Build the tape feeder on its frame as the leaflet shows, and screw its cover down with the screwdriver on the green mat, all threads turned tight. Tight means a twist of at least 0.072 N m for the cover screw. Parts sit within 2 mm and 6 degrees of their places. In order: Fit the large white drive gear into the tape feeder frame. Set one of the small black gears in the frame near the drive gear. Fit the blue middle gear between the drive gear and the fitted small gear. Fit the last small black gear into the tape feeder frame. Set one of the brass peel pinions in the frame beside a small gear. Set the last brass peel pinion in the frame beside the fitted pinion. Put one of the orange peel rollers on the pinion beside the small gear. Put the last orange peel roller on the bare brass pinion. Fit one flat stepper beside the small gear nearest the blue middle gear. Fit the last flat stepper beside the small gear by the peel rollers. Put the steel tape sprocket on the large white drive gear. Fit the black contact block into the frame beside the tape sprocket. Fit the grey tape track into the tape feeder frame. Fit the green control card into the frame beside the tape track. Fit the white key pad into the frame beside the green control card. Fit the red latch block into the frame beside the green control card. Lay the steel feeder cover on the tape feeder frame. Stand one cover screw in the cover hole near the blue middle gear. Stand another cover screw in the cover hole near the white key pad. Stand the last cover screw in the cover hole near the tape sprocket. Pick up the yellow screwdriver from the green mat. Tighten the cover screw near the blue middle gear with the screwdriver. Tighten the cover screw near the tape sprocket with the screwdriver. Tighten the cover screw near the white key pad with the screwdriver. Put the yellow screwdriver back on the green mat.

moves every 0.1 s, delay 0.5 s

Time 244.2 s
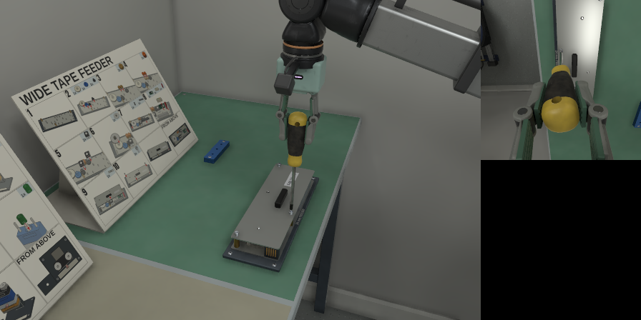C530 R526588425500600500403500524032e549538416

hold
hold
R500500500500499500500
hold
hold
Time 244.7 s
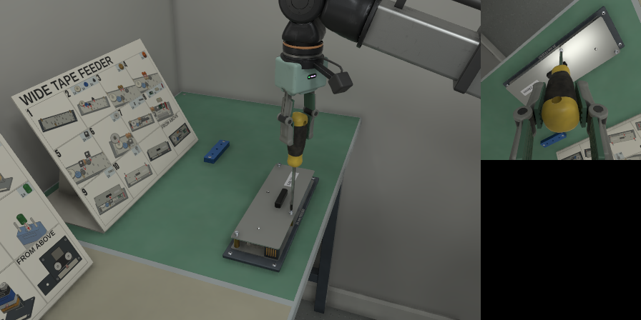C530 R526588425500600500420500440032e549538416

R500503500500502500500
R501505499500508500500
R500506499500527500500
R500504499500546500500
R500503500500561500500
R500504500500568500500
R500504500500571500500
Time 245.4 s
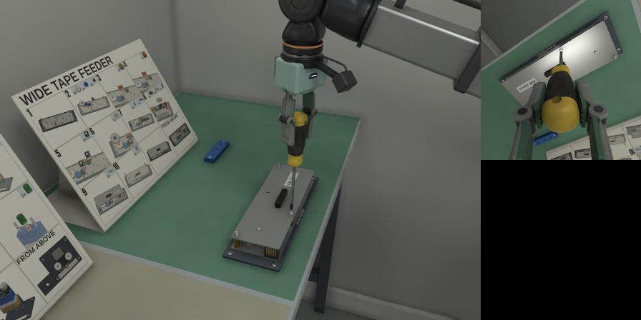C530 R526589425500600500423500437032e549539416

R499504500500571500500
R499503500500571500500
R499503500500571500500
R499503500500571500500
R499503501500571500500
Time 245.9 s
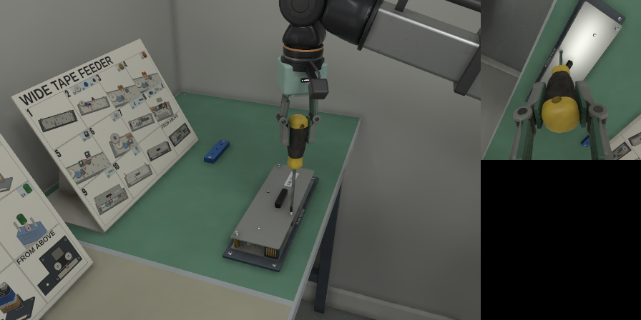C530 R526589425500600500400500491032e549539416

R499503501500571500500
R499503501500572500500
R500503501500572500500
R500503501500572500500
R500503501500571500500
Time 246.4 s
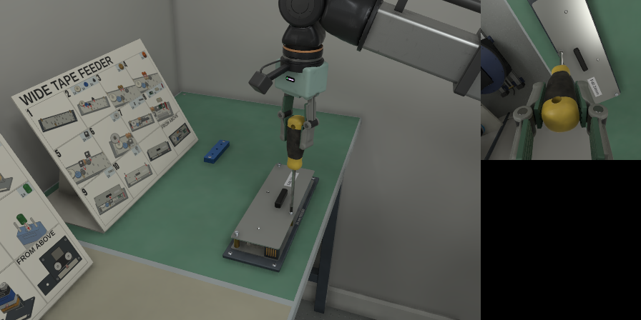C530 R526590425500600500439500579032e549539416

R501503501500571500500
R501503501500571500500
R501503501500571500500
R500503501500571499500
R500503501500571499500
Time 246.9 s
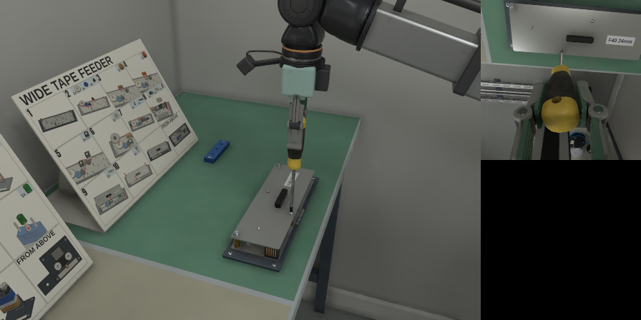C530 R526590425500600500534500594032e548539416

R500503501500572499500
R500503501500572499500
R500503499501571499500
R500502499501567499500
R500502499501549499500
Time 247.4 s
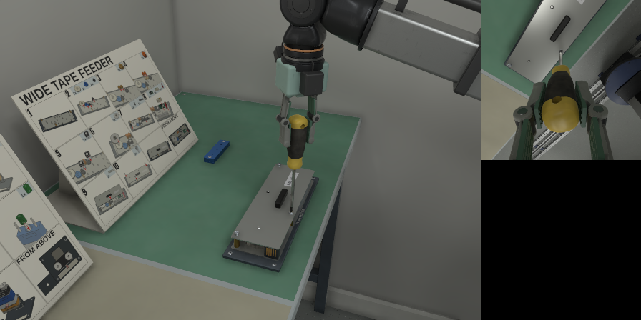C530 R526590425499600499599501513032e549539417

R501502500500528500500
hold
hold
hold
hold
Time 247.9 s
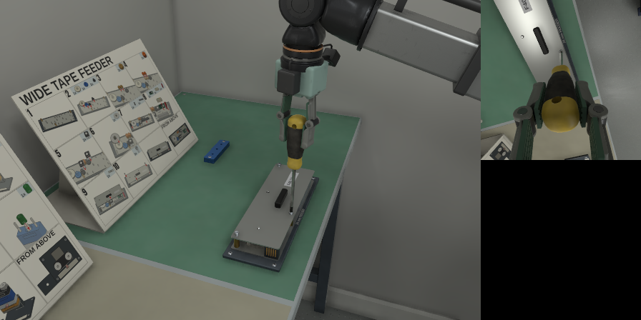C530 R526590425500600500572500431032e549539416

R500499500
R499495500500496499500
R499494500500477499500
R501495501500456500500
R500498500500439500500
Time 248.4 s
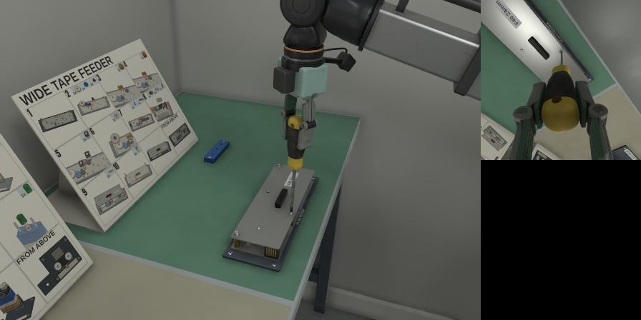C530 R527590425499600500553500415032e549539416

R500500500500432500500
R499500500500429500500
R500500500500429500500
R500500500500429500500
R500500500500429500500
R500500500500428500500
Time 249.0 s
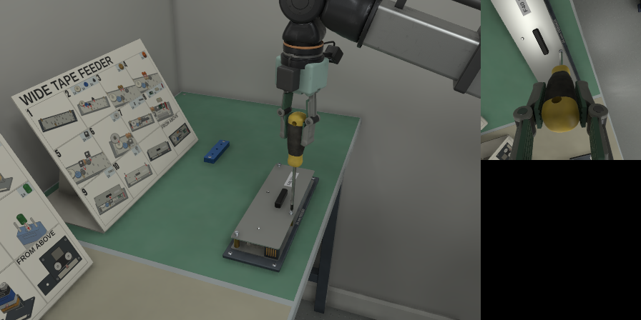C530 R527588425500600500581500441032e549538416

R500500500500428500500
R500499500500428500500
R500499500500429500500
R500499500500429500500
R500500500500429500500
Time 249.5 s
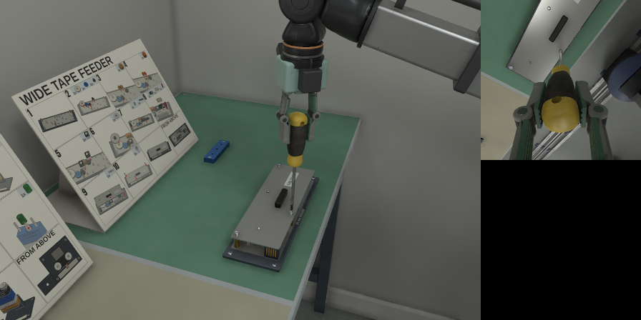C530 R526588425500600500589500545032e549538416

R500500500500428500500
R500500499500428500500
R500500499500428500500
R500500500500428500500
R500500500500428500500
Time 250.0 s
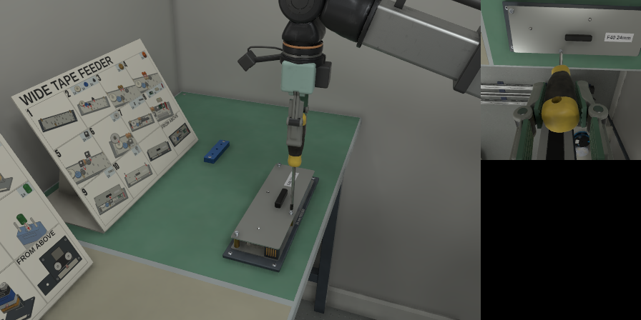C530 R526588425500600500519500598032e549538416

R500500500500429500500
R501500500500429501500
R501500500500429501500
R500499500500428500500
R500499500500432500500
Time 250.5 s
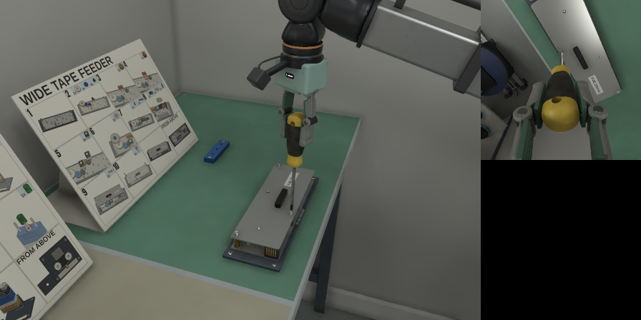C530 R526588425500600500420500560032e548538416

R500500500500450500500
hold
hold
R500500500500497500500
hold
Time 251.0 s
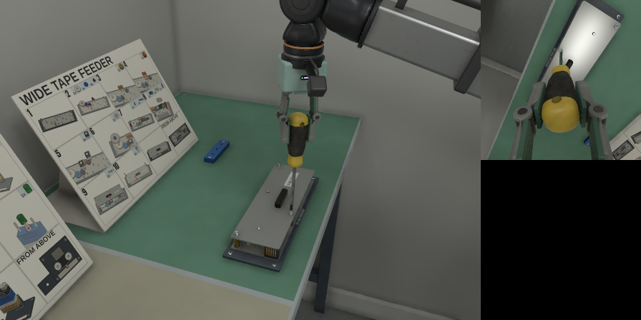C530 R527588425500600500403500474032e549538416

R500499500
hold
hold
hold
R500499500
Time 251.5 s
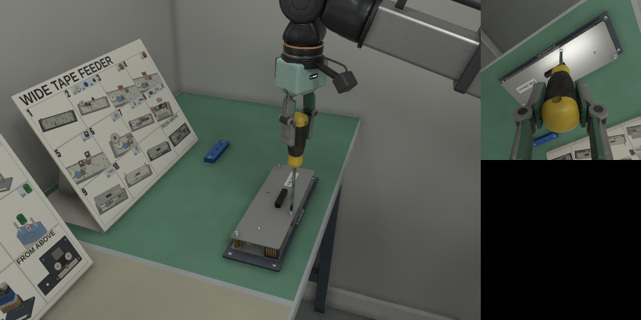C530 R526588425500600500423500436032e549538416

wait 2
R500502500500502500500
R500505500500508500500
R500506500500526500500
R500505500500546500500
R500503500500561500500
R500502500500568500500
R500502500500570500500
R500502500500571500500
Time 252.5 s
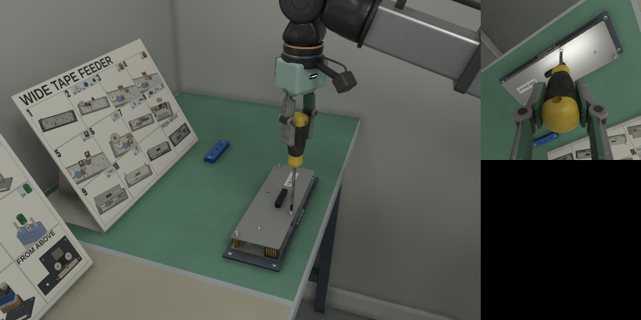C530 R526589425500600500422500438032e549538416

R500502500500571500500
R499502501500571499500
R499502501500571499500
R499502501500571499500
R500502499501571500500
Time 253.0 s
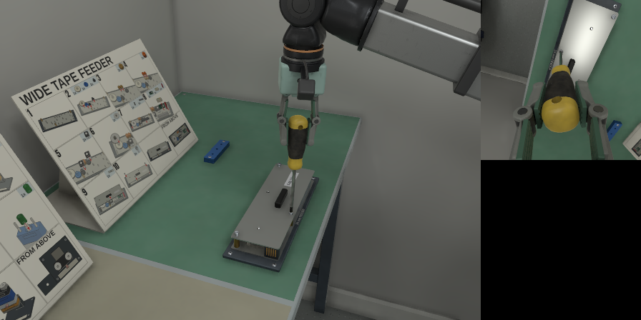C530 R527590425500600500402500521032e549539416

R500502499501571500500
R500502499501571500500
R500502501500571500500
R500502501500571500500
R500502501500571500500
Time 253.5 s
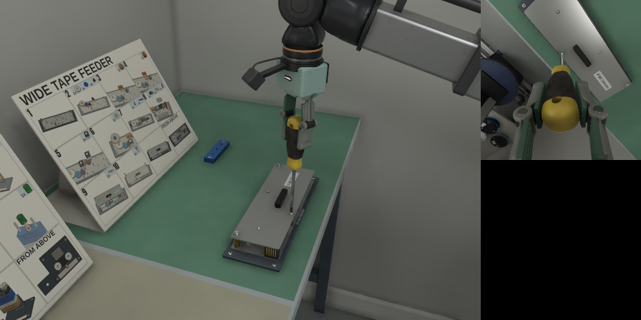C530 R526590425500600499465501594032e549539416

R501502501500571500500
R501502501500571500500
R501502500500571500500
R499502501500571499500
R499502500500571499500
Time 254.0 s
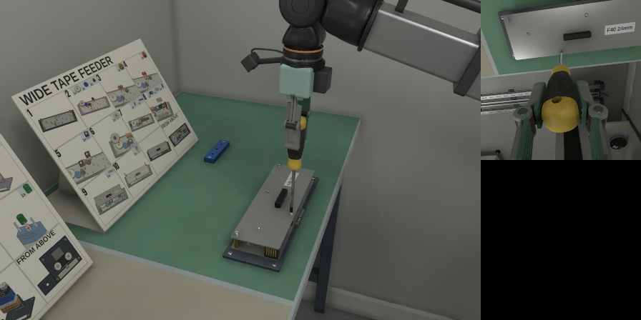C530 R526590425500600500560500580032e549539416

R499502500500571499500
R501502500500571500500
R501501500500568500500
R501497500500549500500
R501494500500524500500
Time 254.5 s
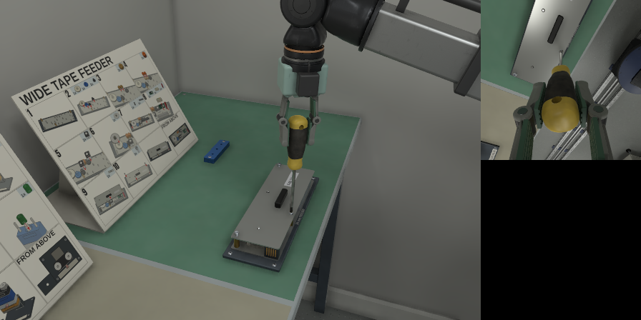C530 R526590425499600500600501503032e549539416

R501493500500488500500
R500495500500459500500
R500498501500440500500
R498499500500432499500
R500500500500430500500
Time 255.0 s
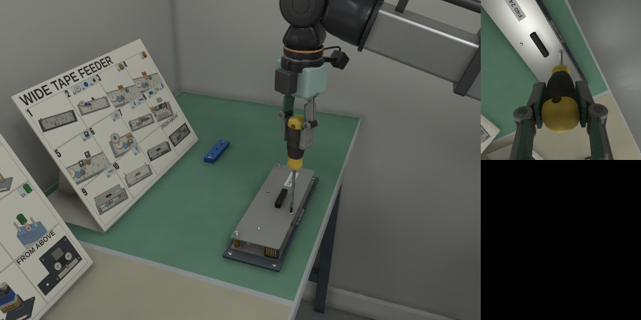C530 R526590425500600500561500421032e549539416

R500500500500429500500
R500500500500429500500
R500500500500428500500
R500500500500428500500
R500500500500428500500
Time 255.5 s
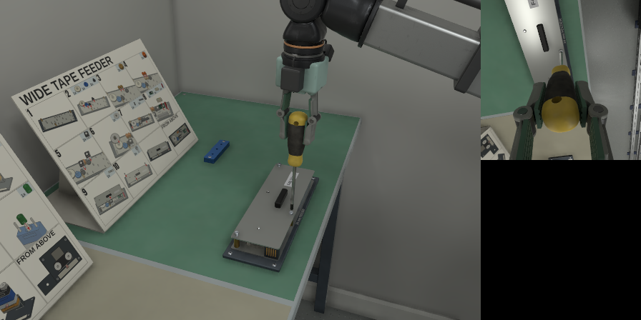C530 R527588425500600500591500458032e549538416

R500500500500429500500
R500500500500429500500
R500500500500428500500
R500499500500428500500
R500499500500428500500
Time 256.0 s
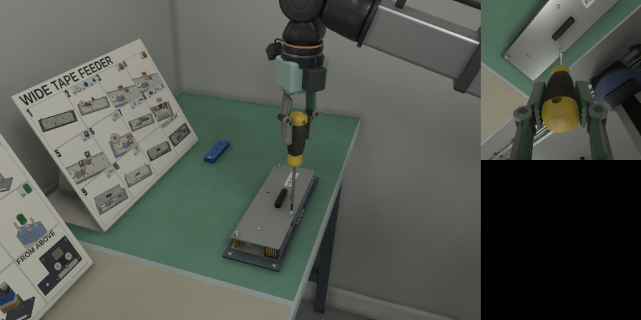C530 R526588425500600500578500563032e549538416

R500499500500429500500
R500500500500429500500
R499500500500428500500
R499500500500428500500
R501500500500428501500
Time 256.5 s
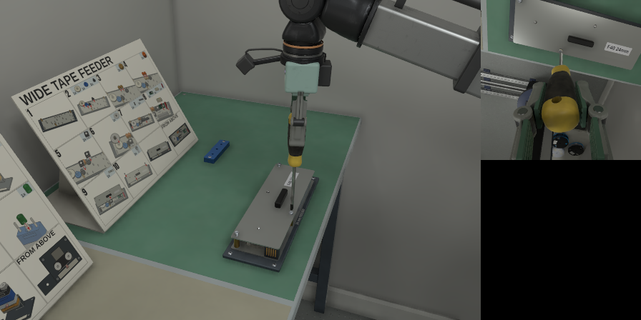C530 R526588425500600500488500599032e549538416

R502500500500428501500
R502500500500428501500
R500499500500429500500
R499499500500432500500
R499499500500451500500
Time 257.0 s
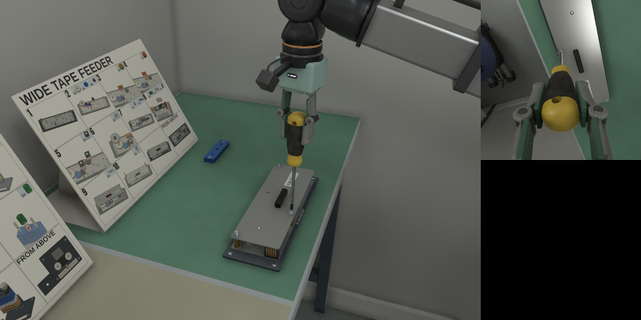C530 R526588425500600500410501543032e548538416

R500500500
R500500500500489500500
hold
hold
hold
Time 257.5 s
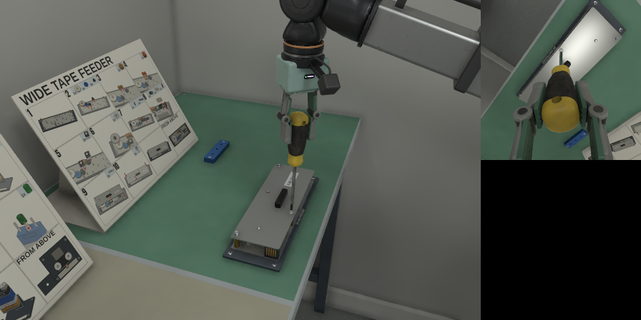C530 R526588425500600500410500456032e549538416

hold
R500503500500503500500
R500506500500508500500
R500507500500527500500
R500505500500546500500
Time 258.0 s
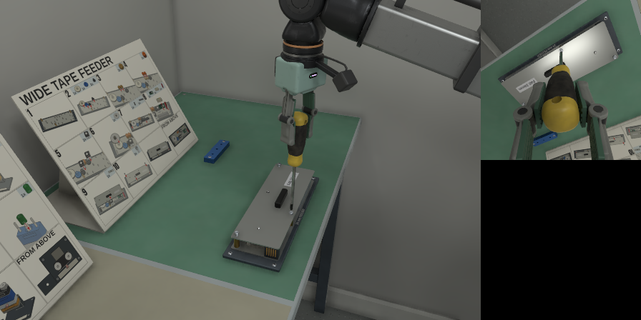C530 R526588425500600500424500435032e549538416

R500503500500561500500
R500502500500568500500
R500503500500570500500
R500503499501571500500
R500503500500571500500
R500503500500571500500
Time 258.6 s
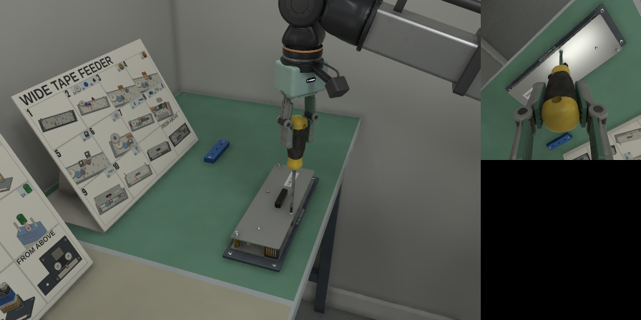C530 R526590425500600500410500456032e549539416

R500502500500571500500
R498502501500571499500
R499502501500571499500
R500502501500571500500
R500502501500571500500
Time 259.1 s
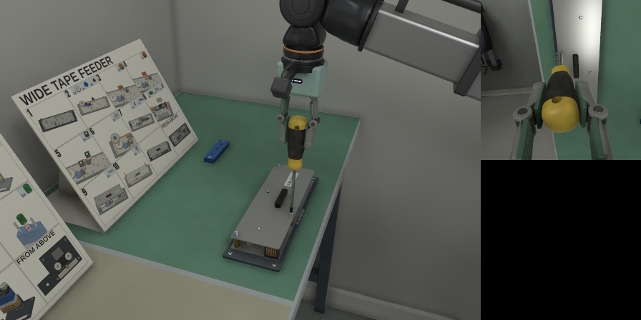C530 R527590425500600500413500549032e549540416

R500502500501571500500
R499502501500571499500
R499502501500571499500
R501502501500571500500
R501502500501571500500
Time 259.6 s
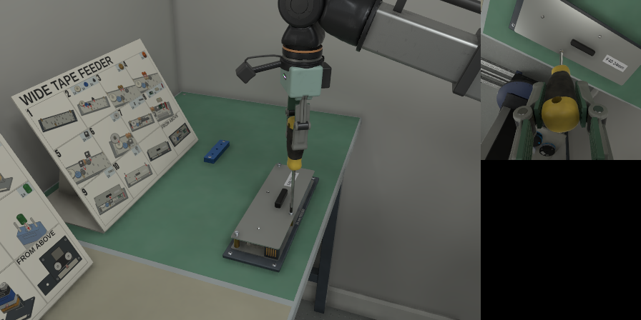C530 R526590425500600500504501600032e549540416

R501502500501571500500
R500502501500571499500
R500502501500571499500
R500502501500571499500
R500502499501571499500
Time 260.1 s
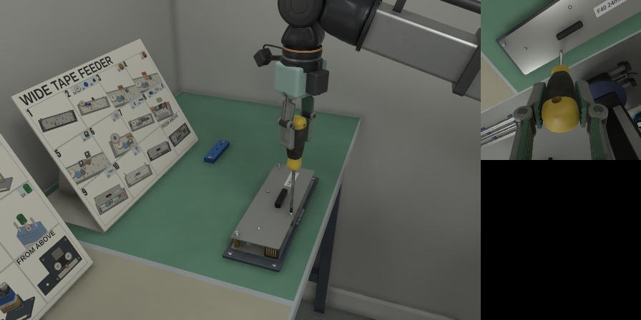C530 R526590425500600499586501550032e549540416

R501501499501568500500
R501498500500549500500
R501494500500524500500
R501493501500488500500
R500495501500459500500
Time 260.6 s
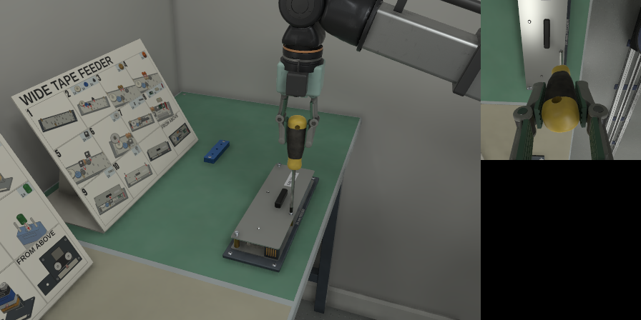C530 R526590425500600499593500463032e549540417

R500498500500440500500
R498500500500432499500
R500500500500430500500
R500500500500429500500
R500500500500429500500
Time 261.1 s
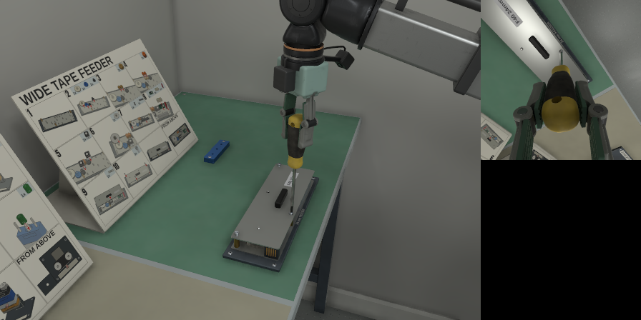C530 R527588425500600500563500423032e549538416

R500499500500428500500
R499500500500428500500
R500500500500428500500
R500500499500429500500
R500500499500429500500
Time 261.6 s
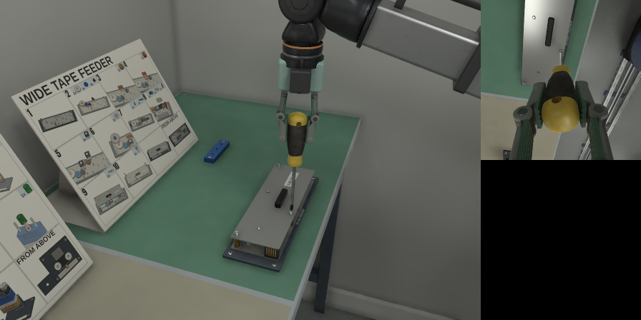C530 R526588425500600500600500497032e549538416

R500499500500428500500
R500499500500428500500
R500500500500428500500
R500500500500429500500
R500500500500429500500
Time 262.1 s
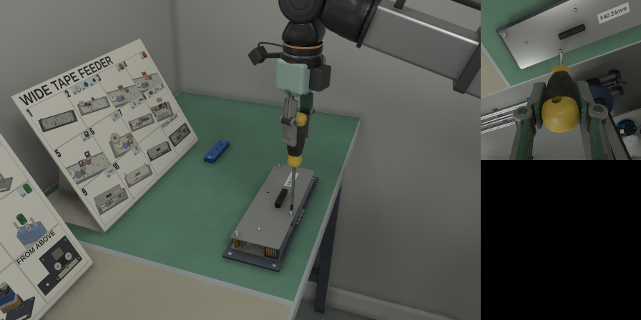C530 R526588425500600500547500588032e549538416

R500500500500428500500
R500500499500428500500
R500500499500428500500
R500500500500429500500
R500499500500429500500
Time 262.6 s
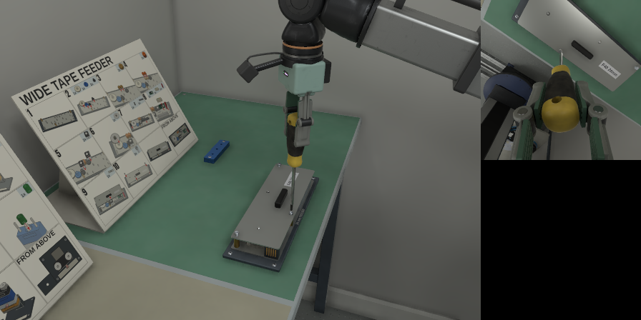C530 R526588425500600500451500587032e548538416

R502499500500428501500
R502499500500432501500
R500500500500451500500
R500500500500472500500
hold
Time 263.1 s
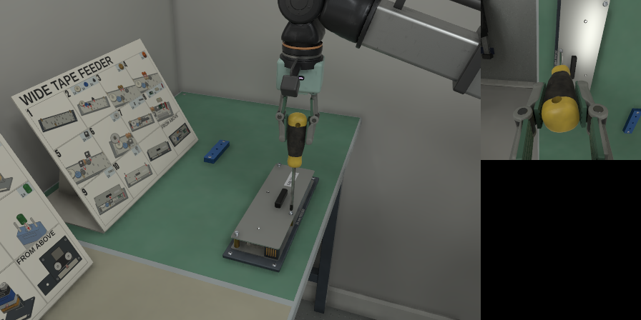C530 R526588425500600500401500514032e548538416

hold
hold
hold
R500503500500503500500
R500506500500508500500
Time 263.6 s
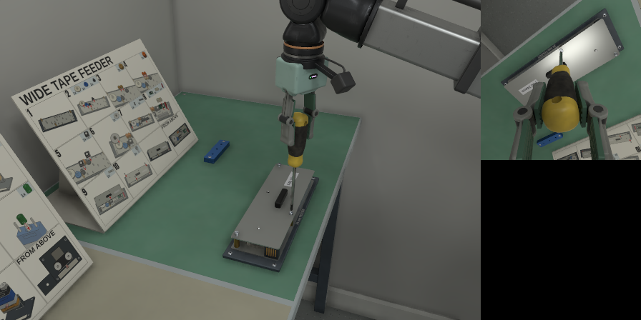C530 R526588425500600500423500437032e549538416

R500506500500527500500
R500505500500546500500
R500503500500561500500
R500503500500568500500
R498503500500570499500
